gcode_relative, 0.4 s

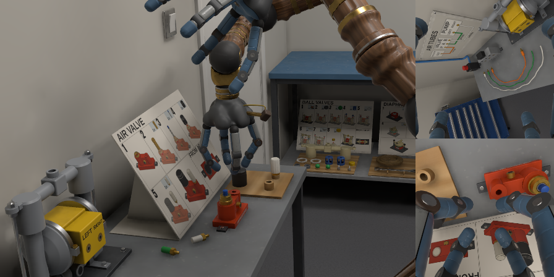R 607 92 123, 1 0 -100, 97 25 1, 54, tips 0 -37 179, 36 0 179, 0 37 179, -36 0 179. L 647 462 506, 74 28 -61, 2 -92 -40, 195, tips 0 110 179, 110 0 179, 0 -110 179, -110 0 179. Camera 549 1585 705, 7 -94 -32, -100 -5 -7

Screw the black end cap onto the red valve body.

T1 G91 G1 X-7.6 Y-49.1 Z-0.4 A0.5 B0.3 C41.6 S56.6
T2 G91 G1 X0.1 Y0.0 Z0.0
